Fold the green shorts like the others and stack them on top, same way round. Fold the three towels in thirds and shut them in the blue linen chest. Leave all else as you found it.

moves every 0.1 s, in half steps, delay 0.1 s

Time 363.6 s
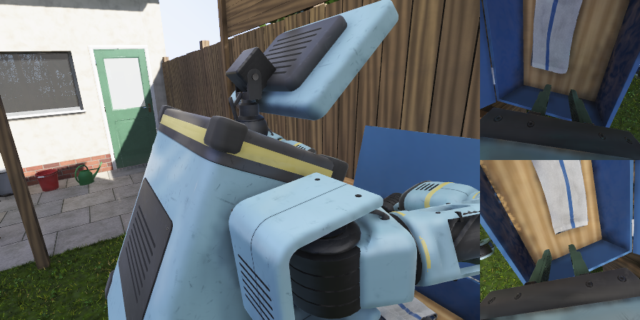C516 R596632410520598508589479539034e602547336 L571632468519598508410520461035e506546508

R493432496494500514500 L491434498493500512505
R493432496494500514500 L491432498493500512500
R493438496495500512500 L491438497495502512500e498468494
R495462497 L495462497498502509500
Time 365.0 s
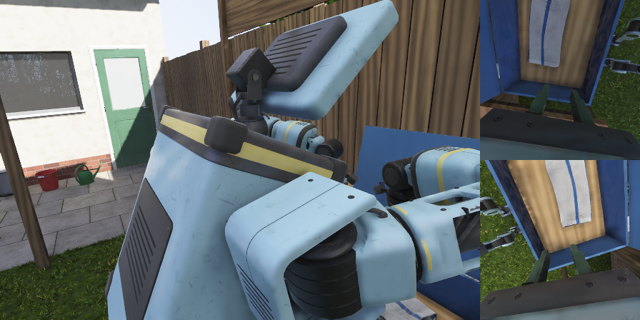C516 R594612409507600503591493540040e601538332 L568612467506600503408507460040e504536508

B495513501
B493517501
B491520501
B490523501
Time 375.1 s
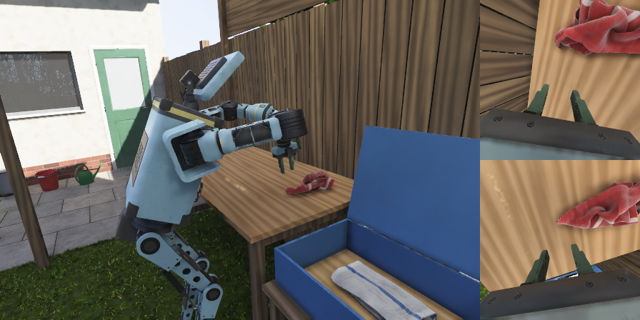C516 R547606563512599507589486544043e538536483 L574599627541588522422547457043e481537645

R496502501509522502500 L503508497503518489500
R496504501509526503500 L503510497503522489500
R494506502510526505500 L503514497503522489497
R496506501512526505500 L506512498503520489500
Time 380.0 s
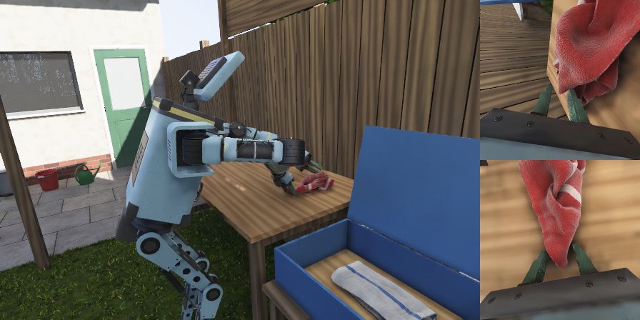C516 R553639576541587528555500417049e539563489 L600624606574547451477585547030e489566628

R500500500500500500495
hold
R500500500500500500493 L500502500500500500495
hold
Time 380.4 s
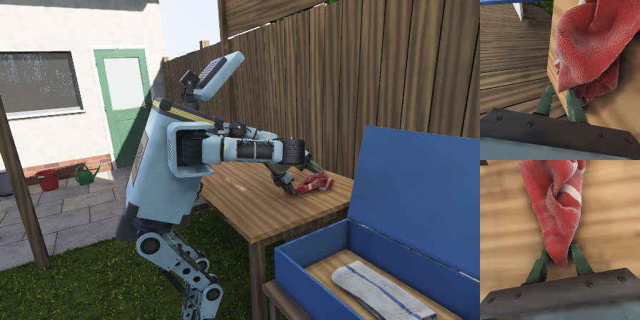C516 R553639576541587528555500417042e539563489 L600624606574547451477585547026e489566628

R500500500500500500497
hold
R500500500500500500493 L500498500500500500495
hold
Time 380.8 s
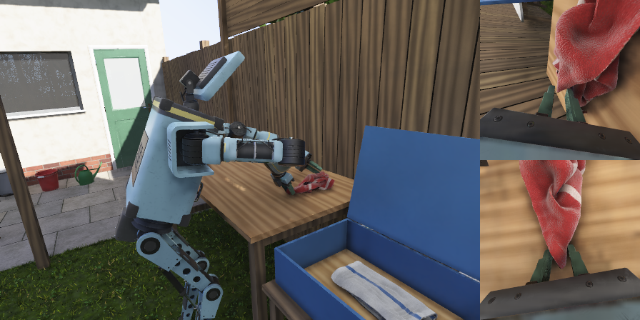C516 R553639576541587528555500417032e539563489 L599624606574547451477585547021e489566628

hold
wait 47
R500500500500500500493 L502500499500500500494
hold
L500502500
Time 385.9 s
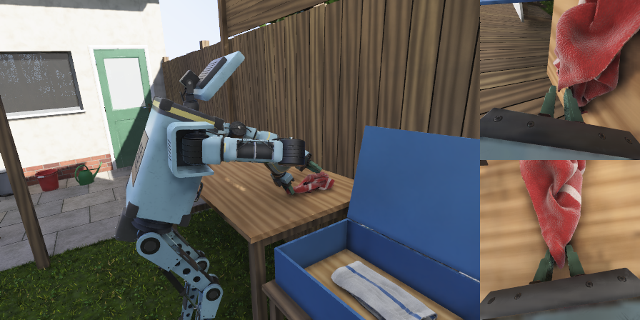C516 R553639576541587528555500417025e539563489 L600624606574547451477585547012e489566628

R500500500500500500497
hold
hold
R500500500500500500494 L500500500500500500497
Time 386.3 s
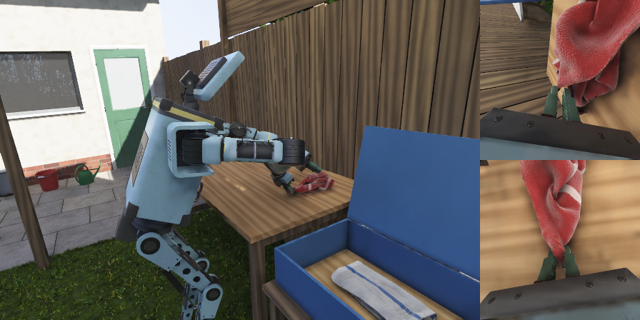C516 R553639576541587528555500417015e539563489 L600624606574547451477585547010e489567628

hold
R500500500500500500497
hold
R500500500500500500497 L500500500500500500497
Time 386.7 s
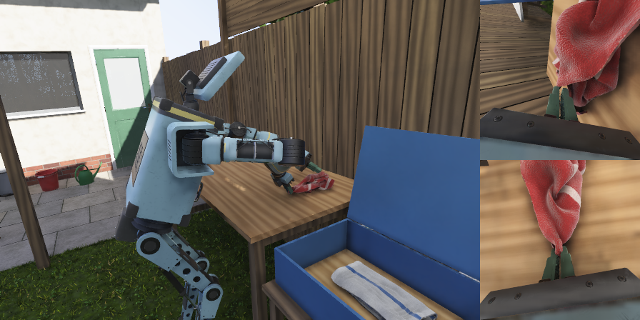C516 R553639577541587528555500417005e539563489 L600624606574547451477585547005e489567628

hold
hold
R500500500500500500504
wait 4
L500498500500500500510
L499498498500500500521
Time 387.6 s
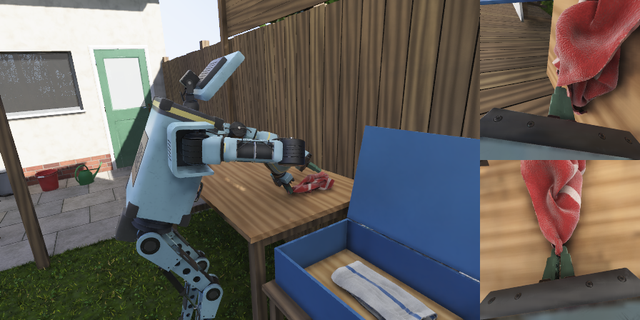C516 R553639577542587528555500417005e539563489 L600624606574547451477585547000e489567628

hold
L500500500500500500514
Le497506505
L500500500501500502510
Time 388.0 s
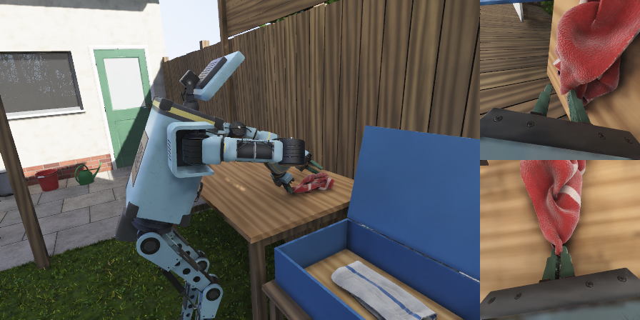C516 R553639577542587528555500417005e539563489 L600624606574547451477585547032e489566628

hold
L499498498
hold
hold
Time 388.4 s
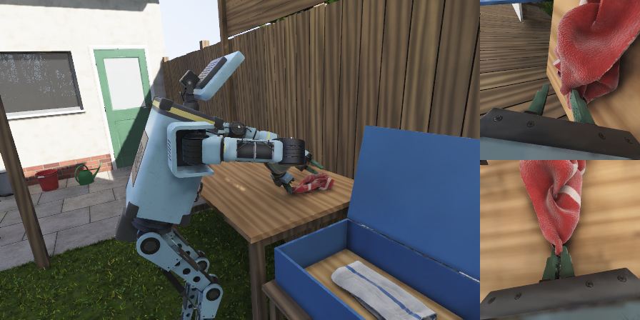C516 R553639576542587528555500417005e539563489 L599624606573547451476585547042e489566629

hold
L499502502509500495500e495498518
L497502505519500488497
L497498505523502487500
L497498503523502487500
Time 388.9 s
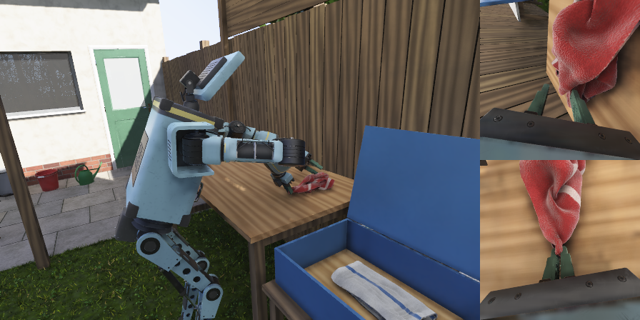C516 R553639576541587528555500417005e539563489 L599625606576547455480582553039e488566632

L499502502523500487500
L501502502522500489500
L502502501513500494500
L502504499
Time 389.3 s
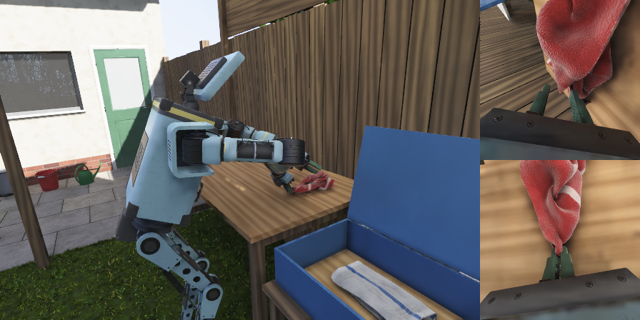C516 R553639576542587528555500417005e539563489 L599624607579547462487575565039e486564636

L503506497
L507504496
L510506493
L512508492
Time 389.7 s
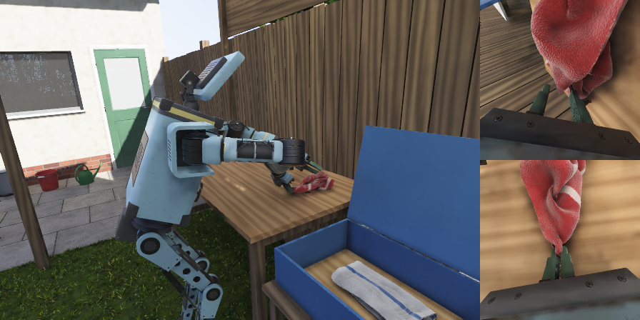C516 R553639577542587528555500417005e539563489 L600625607580547463488572568039e487565635

L512510492
L514510492
L518510490
L516508491
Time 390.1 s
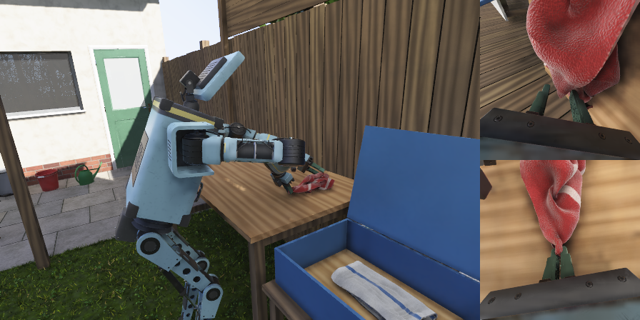C516 R553639577542587528555500417005e539563489 L603627605580547463488573568039e489569628

L508504493
hold
R500500500 L500500500
hold
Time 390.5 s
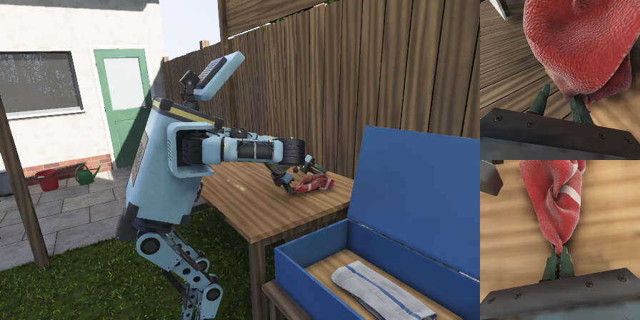C516 R553639576541587528555500417005e539563489 L605628603580547463488572568039e489573621

L500502500500500500493
hold
hold
hold
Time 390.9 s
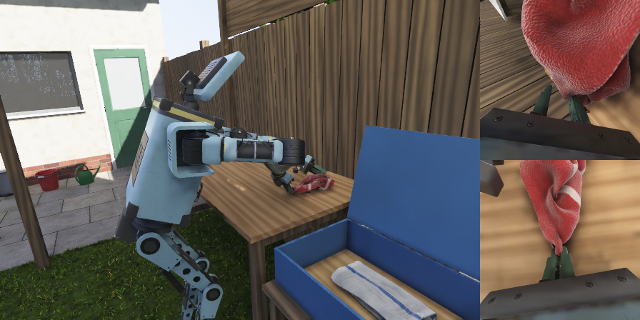C516 R553639576541587528555500417005e539563489 L605628603580547463488572568032e489573621

L500500500500500500493
hold
L500502500500500500494
hold
